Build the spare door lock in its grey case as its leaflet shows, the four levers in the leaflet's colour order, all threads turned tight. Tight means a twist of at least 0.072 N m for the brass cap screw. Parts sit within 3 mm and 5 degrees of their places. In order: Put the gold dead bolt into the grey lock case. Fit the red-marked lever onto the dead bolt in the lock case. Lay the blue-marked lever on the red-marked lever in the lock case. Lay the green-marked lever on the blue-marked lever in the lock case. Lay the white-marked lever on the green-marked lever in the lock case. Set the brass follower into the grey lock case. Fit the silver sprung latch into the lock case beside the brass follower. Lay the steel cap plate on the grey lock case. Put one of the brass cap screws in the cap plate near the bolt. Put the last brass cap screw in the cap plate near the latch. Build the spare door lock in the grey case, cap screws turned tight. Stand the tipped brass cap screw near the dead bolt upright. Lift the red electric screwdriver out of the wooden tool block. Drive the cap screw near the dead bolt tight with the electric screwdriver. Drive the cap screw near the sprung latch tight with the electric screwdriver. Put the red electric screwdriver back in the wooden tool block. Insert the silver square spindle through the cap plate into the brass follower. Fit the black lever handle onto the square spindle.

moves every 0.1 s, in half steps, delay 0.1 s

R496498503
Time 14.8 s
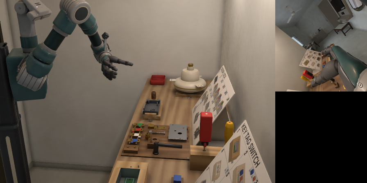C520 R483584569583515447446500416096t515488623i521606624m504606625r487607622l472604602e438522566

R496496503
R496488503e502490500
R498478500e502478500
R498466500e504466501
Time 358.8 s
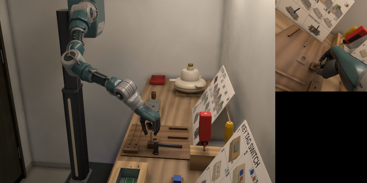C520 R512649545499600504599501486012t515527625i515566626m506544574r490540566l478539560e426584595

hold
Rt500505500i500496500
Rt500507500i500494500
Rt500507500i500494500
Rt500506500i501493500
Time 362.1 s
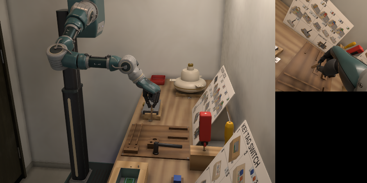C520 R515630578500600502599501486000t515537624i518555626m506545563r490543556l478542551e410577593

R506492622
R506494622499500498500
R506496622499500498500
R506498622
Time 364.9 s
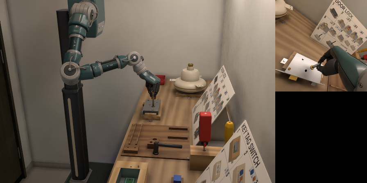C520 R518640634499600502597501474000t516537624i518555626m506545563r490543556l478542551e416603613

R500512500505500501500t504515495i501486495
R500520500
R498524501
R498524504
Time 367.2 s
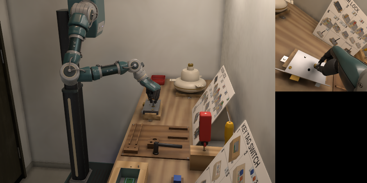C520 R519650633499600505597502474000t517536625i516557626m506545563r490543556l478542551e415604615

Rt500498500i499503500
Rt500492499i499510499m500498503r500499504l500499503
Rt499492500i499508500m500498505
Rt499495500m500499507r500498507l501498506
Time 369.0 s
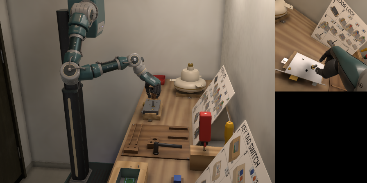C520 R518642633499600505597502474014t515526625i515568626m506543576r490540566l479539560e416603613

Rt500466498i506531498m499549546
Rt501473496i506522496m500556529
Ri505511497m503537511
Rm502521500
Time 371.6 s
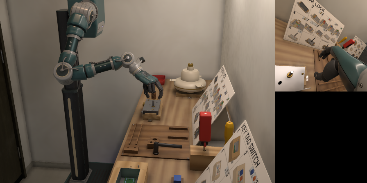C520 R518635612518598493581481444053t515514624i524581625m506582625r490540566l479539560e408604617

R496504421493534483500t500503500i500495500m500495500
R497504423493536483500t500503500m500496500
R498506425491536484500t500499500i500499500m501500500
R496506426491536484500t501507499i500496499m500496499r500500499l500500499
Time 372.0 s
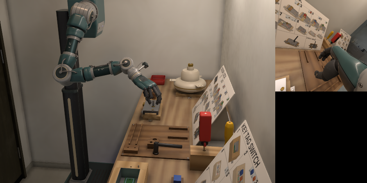C520 R518636595526595484562471427043t515518624i524575625m506575625r490540566l479539560e406607622

R497508423494534485500t500501500i500499500m500499500r500501500l500500501e518518524
R498508420503534489500t500506500i500497500m500497500r500500499l500500499e528510509
R499508418511534491500t500499501i500502501m500500501r500500501l500500501e540506498
R498508416517534493500i500501500
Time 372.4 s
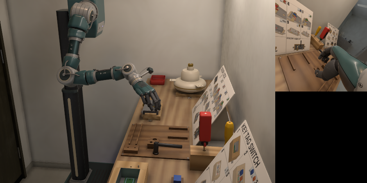C520 R518638579529593477540466415037t515521624i524573625m506574625r490540566l479539559e410611628

R498510416518534494500m500501500
R498510416518534494500t500499500
R498512416518534494500r500500499
R498512416517534493500e559490478
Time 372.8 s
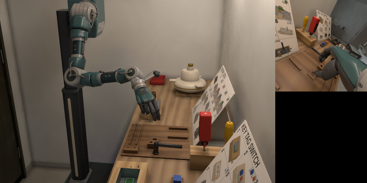C520 R517640561528594482517476404039t515520625i524574625m506574625r490540567l479539560e420612626

R498512416517534493500e561484474
R496516412518530494500e561478469
R496522412521526492500e561472465
R496524421521520492500
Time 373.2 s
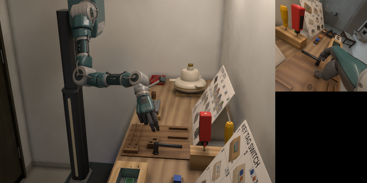C520 R517644543529595488494489401040t515519625i524574625m506574625r490540566l479539560e432609621

R495522436517514493500
R496512465509508495500
R497502490
hold
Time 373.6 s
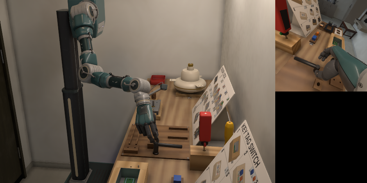C520 R517648532533594496485500401040t515519625i524574625m506574625r490540566l479539560e441604616

hold
hold
R499522503503498501500
R499542503
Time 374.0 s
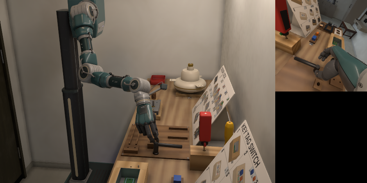C520 R517648533533594495485500401040t515519625i524574625m506574625r490540566l479539560e441604616

R498550504
R498540504500500500500
R498522504
R498506504
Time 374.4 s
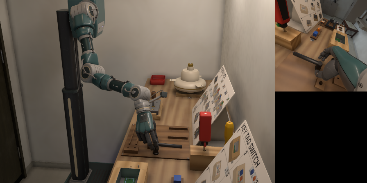C520 R517657533533595497486502401040t515519625i524574625m506574625r490540566l479539560e442604616

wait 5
R499496503
hold
hold
hold
Rt500505500i500495500m500495500
hold
Rt500505500m500495500
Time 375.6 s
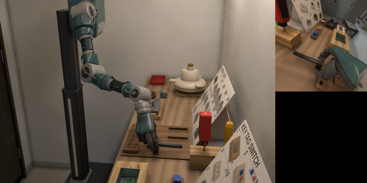C520 R517658533533594497486501401038t515520625i524573625m506574625r490540566l479539560e443605617

Rt500505500i500495500m500495500
Rt500504500i500495500m500495500
Rt500504500m500495500
Rt500505500i500495500m500495500
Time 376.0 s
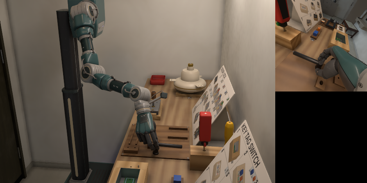C520 R517658533533594497486501401025t515526625i524566625m506567625r490540566l479539560e443605617

Rt500505500i500495500m500495500
Rt500505500i500495500m500495500
Rt499500500i500495500m500499500
Rt500505498i499498499m500498498l500500499
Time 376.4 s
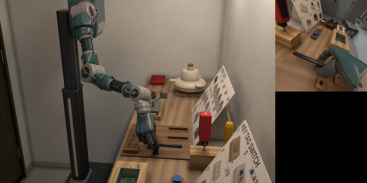C520 R517658533533594497486501401016t515530625i524561626m506562626r490540566l479539560e443604617

Rt501514496i499495498m500494497r500501498l500500498
Rt502520493i498493497m499491496r500500497l501500497
Rt501515496i499494498m499493498r500500497
Ri499493498r500500497l501501497
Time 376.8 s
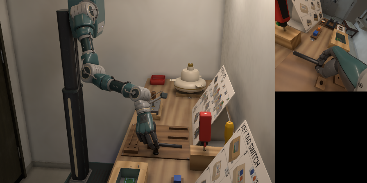C520 R517658533533594497486501401013t516533624i524561625m506561625r490540564l479539558e443605617

Rm500492497r500500497
Rr500500497l501500498
Rr500500497l500500498
hold
R497496502r500501497l500500498
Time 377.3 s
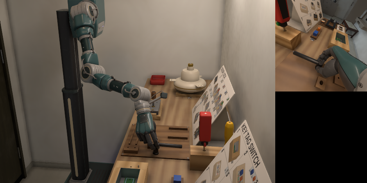C520 R517658533533594497486501401013t516532624i524560625m506561625r490540560l479540554e443605617

R497488502
R497480502l500501498
R499470503
R498466504r499501499
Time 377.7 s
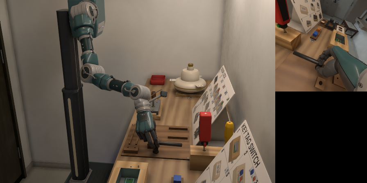C520 R517655533533594497486501401013t516532624i524560625m506561625r491541557l479540552e442605616

R499462503t501516494i498492497l500501499
R499460505t501518494i498491497m500491496r499501499
R498452517t502520492i498490496m500490495r500502499
R498444536t502520493
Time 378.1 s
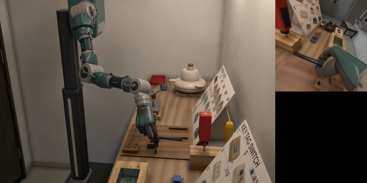C520 R517648533533594497486501401013t515533624i524560625m506561625r490542556l478541551e441604616

R499440565e475516517
R499442591499500498500m499490496e472524528
R499456609e472530539
R499468618501500497500e477532548
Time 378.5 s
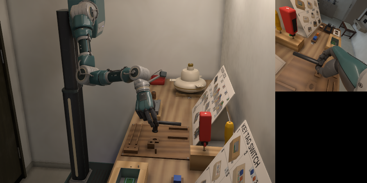C520 R517637547533594496486501401013t515533624i524560625m507561625r490543556l478541551e436608619

R500476620501500497500e481530550
R501480622e483528551
R499484623499500498500e487524554
R499484623e490522554
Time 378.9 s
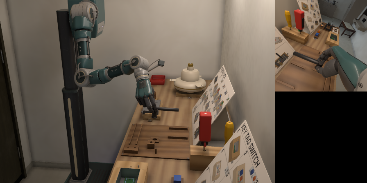C520 R517632571534594496486501401013t515533624i524560625m506561625r490543556l478541551e432614630

R499486623e493520555
R502488624501500497500e494520554
R502490624e495518556
R502490624501500497500e493512539
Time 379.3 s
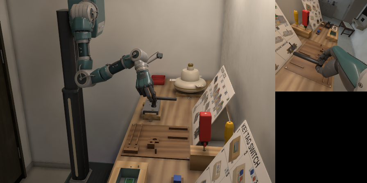C520 R518629595536593495486500401013t515533624i524560625m506561625r490543556l478541551e430618641

R500492625e492506526
R499498623499500498500e495506531
R500510616e495508547
R501522606e493510552
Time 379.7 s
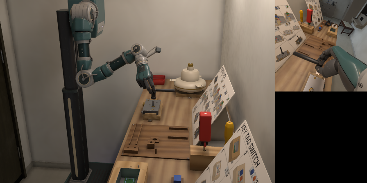C520 R518628619537593494485500401013t515533624i524560625m506561625r490543556l478541551e428620649

R500530581e489506541
R501532553e487504526
R498520524e491502512
R499508510
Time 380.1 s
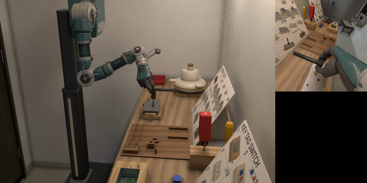C520 R518634633536593494485499401013t515533624i524560625m506561625r490543556l478541551e427622657

hold
hold
hold
R497506506501500497500
R496514509500500496500
